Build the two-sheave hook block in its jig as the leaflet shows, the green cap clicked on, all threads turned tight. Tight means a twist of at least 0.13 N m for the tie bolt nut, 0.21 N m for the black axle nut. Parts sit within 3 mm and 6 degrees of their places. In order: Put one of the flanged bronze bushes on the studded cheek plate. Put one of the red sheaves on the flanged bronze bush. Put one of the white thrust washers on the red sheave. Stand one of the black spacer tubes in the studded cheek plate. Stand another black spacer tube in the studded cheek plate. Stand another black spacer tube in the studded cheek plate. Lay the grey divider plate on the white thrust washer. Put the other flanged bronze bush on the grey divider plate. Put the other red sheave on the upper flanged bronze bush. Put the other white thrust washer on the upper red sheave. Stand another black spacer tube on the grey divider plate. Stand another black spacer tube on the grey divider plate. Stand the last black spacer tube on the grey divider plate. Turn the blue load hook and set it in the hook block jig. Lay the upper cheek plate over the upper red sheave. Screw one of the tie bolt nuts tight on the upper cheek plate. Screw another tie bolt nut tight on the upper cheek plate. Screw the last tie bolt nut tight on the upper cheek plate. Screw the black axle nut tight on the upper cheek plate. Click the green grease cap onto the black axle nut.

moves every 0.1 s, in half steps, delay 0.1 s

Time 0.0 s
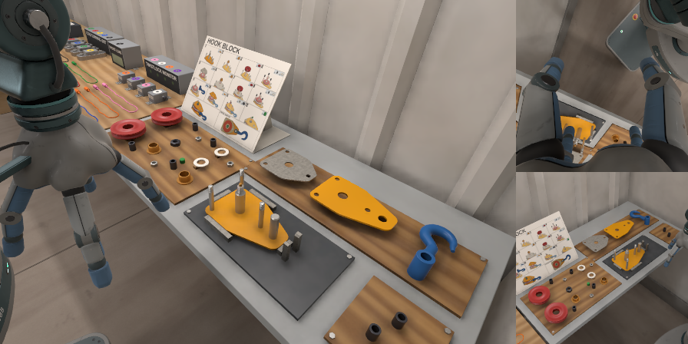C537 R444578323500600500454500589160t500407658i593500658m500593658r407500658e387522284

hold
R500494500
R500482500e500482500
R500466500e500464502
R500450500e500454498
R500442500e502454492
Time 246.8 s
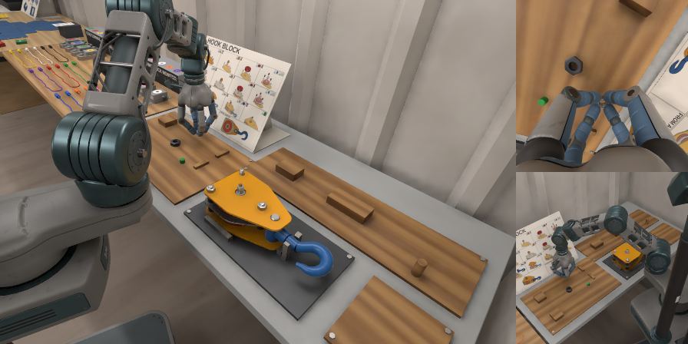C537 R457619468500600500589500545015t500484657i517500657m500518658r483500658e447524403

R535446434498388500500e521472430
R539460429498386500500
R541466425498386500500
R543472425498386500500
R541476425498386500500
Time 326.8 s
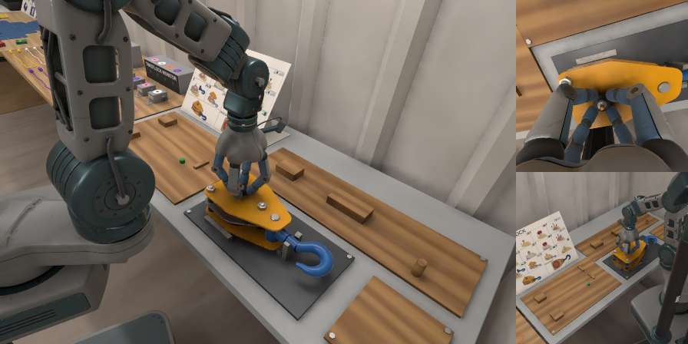C537 R494610384500600500474500404027t500477657i523500657m500523657r476500658e453502343

R498466500500500500500t500493499i508500500m500508499r494500499
R494444508500496500500t500493500i507500500m500507500r494500499
R476442530500486500500t500496500i504500500m500504500r496500499
R453452553500474500500r499500500
R433476581498458500500
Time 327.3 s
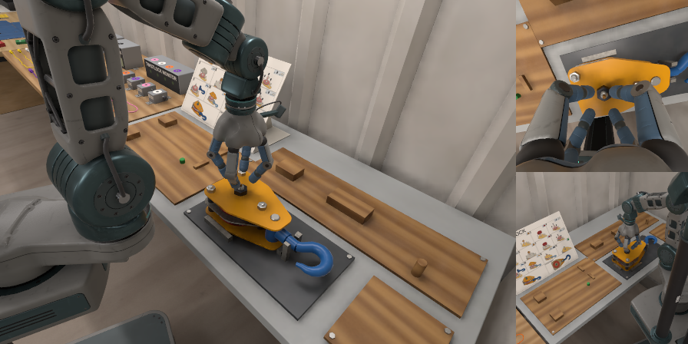C537 R492600386500600501477501403042t500469657i531500657m500531657r469500657e448501339

R419498597498446500500
R413518603500442500500e505502558
R413528603500442500500e507504568
R413538601500442502500
R415544601500440502500
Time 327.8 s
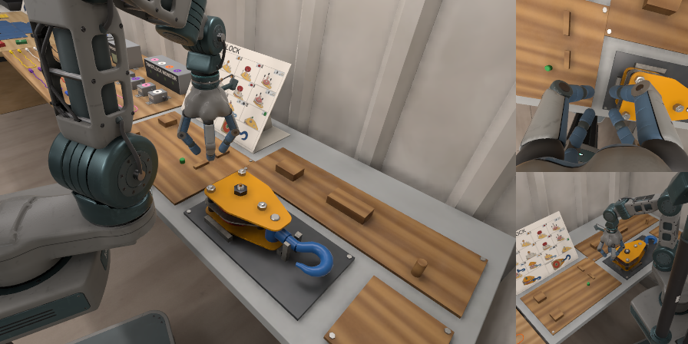C537 R471600410501600499523499403042t500469657i531500657m500531657r469500657e446502351

R417550597502442500500
R421556591502446500500
R437556573502462500500
R457550551502478500500
R482530524
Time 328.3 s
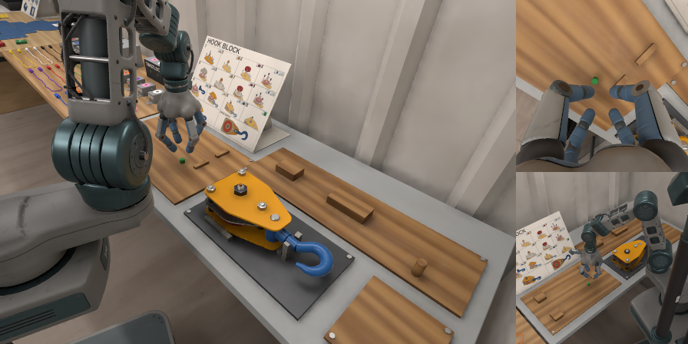C537 R450614434501600499566499425042t500469657i531500657m500531657r469500657e443506377

R496510506
hold
hold
hold
hold
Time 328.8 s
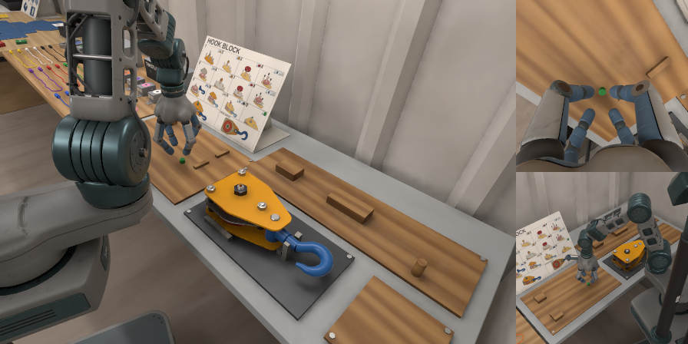C537 R447618437500600500568499427042t500469657i531500657m500531657r469500657e442508381

R502508502500498502500t500501500i497500499m500497499r503500499
R502518502t500505498i491500497m500491497r509500497
R502530502t500502500i497500499m500497499r503500499
R500536500t500506498i491500497m500491497r509500497
R500536500502500500500t500500501i499500500m500500501r501500500
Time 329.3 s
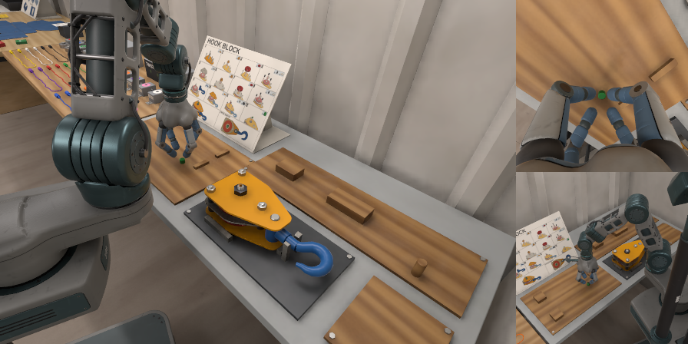C537 R448622438500600499569500428034t500472656i525500656m500525656r474500656e443509384

R500532500t500504499i493500498m500493498r507500498
R500522498t500497502i506500503m500506503r495500503
R500514500
Rt500497501
Ri503500501m500503501r497500501
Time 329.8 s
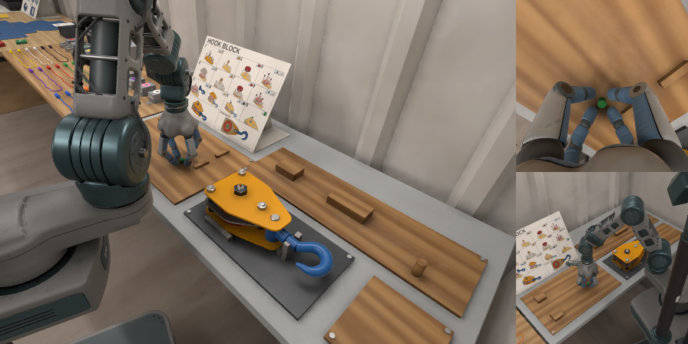C537 R448629438500600500569500428035t500472657i527500657m500527657r474500657e443511388

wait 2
Rt500505500i495500500m500495500r505500500
hold
Rt500505500i495500500m500495500r506500500
Rt500505500i495500500m500495500r506500500
Rt500505500i495500500m500495500r505500500
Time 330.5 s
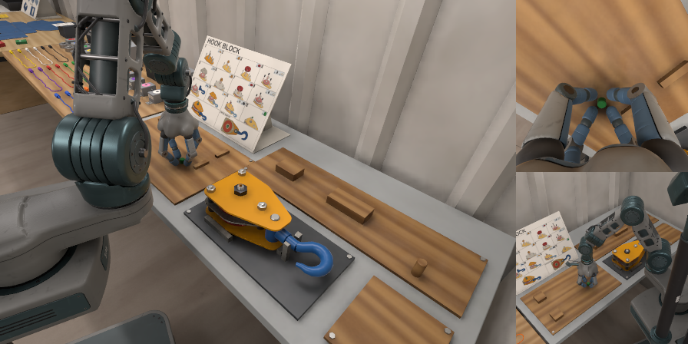C537 R448629438500600500569500428028t500477657i524500658m500523658r477500658e443511388

Rt500505500i495500500m500495500r506500500
Rt500505500i495500500m500495500r506500500
Rt500505500i495500500m500495500r506500500
Rt500505500i495500500m500495500r506500500
Rt500501500i498500499m500498499r502500499
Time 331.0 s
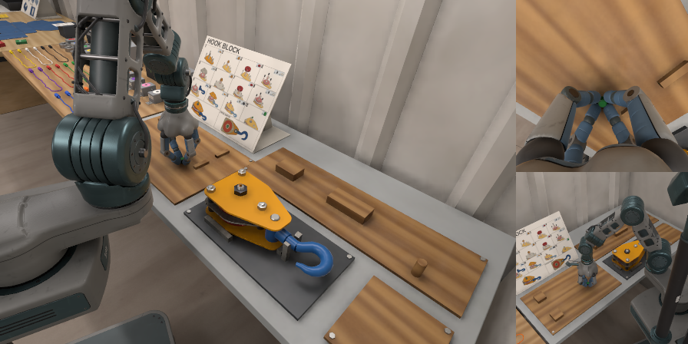C537 R448629438500600500569500428014t500484658i517500658m500517658r484500658e443511388

Rt500504497i492500495m500492495r509500495
Rt500509494i485500491m500485491r515500491
Rt500512493i481500489m500482489r519500488
Rt500511494i482500490m500483490r518500489
R504490494t500510495m500483491
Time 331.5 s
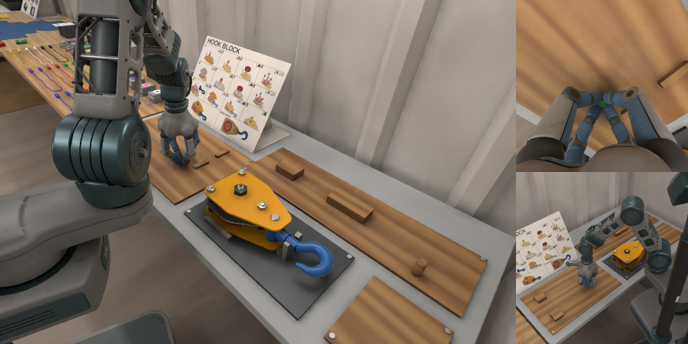C537 R448629438500600500569501428010t500486656i515500657m500515657r486500657e443511388

R510470486r517500490
R526452468
R549440443
R567436421
R575436411
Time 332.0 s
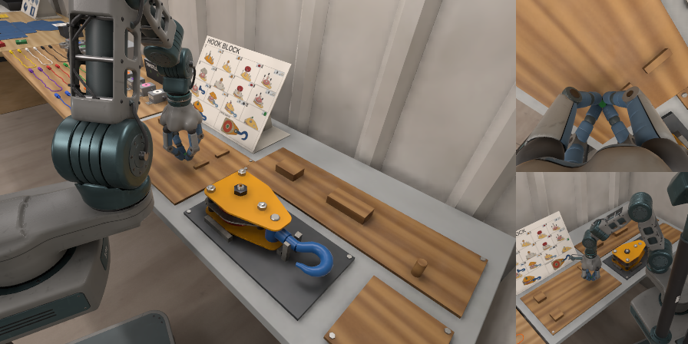C537 R453620431500600501569501428010t500486656i515500657m500515657r487500657e445507377

R577442409
R579446407
R581452405
R581456405
R581464405e507498428
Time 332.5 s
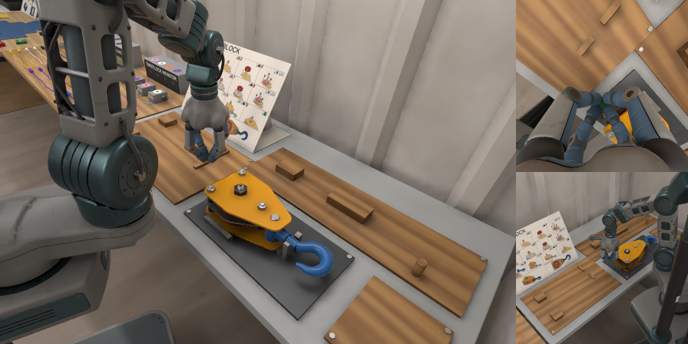C537 R474605407500600501569501428010t500486656i515500657m500515657r487500657e448502351

R581472405
R569490417
R547512445
R526520472
R510514488
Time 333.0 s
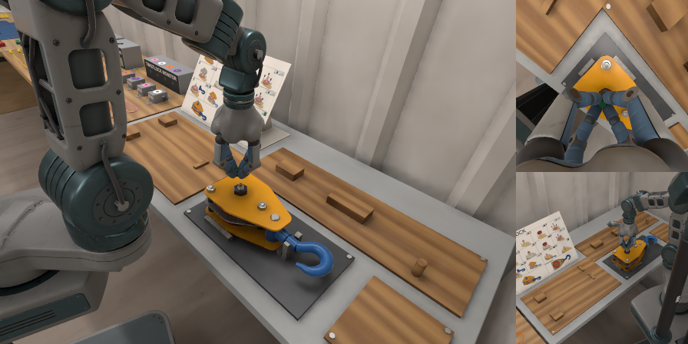C537 R492600385499600501569501428010t500486656i515500657m500515657r487500657e450502337

hold
hold
hold
R498502502t500516491i474500484m500475484r526500484
R498506502t500520487i468500477m500468478r532500477
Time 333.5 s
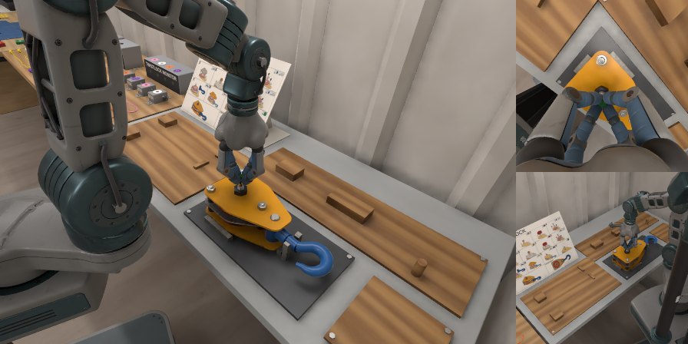C537 R494602384499600500569501428010t500486656i515500657m500515657r487500657e451502337

R498510502i467500477
R500512500m500468477r533500476
R500512500
R500510500
R500508500
